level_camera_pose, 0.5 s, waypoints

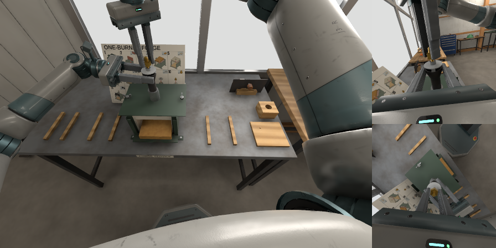R -137 276 478, 0 100 0, -77 0 -64, 26. L -129 332 477, 99 14 -1, -1 0 -100, 51. Base. Camera 1348, 0 80 60, 100 0 0
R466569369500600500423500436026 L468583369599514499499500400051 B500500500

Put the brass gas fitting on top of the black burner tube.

R466569369500600500423500436000 L467583369599514498498500400041
